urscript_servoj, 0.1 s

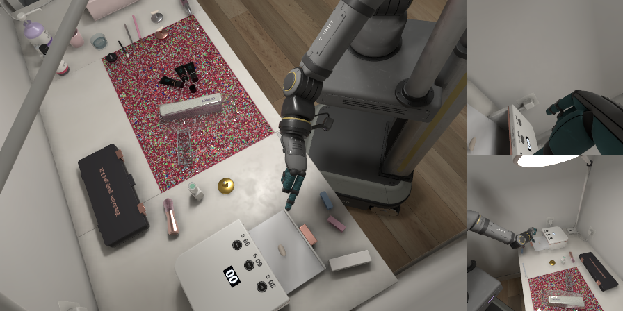R joints -99 23 -33 118 -44 -43 21, 175 522 917, 16 59 -79, -30 79 53, 55, tips 13 -6 105, 12 85 105, 5 36 62. Torso joints 464. Camera 114 765 1602, 25 -38 -89, -94 -30 -14
servoj([-1.7234, 0.3987, -0.5826, 2.0645, -0.7686, -0.7449, 0.3746])
rq_move(82)
set_thumb([0.013, -0.006, 0.105])
set_index([0.012, 0.085, 0.105])
set_middle([0.005, 0.036, 0.062])
set_torso([0.464])

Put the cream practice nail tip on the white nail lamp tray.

servoj([-1.7246, 0.3754, -0.5816, 2.0754, -0.7851, -0.7283, 0.3922])
rq_move(83)
set_thumb([0.013, -0.007, 0.104])
set_index([0.012, 0.086, 0.105])
set_middle([0.005, 0.037, 0.062])
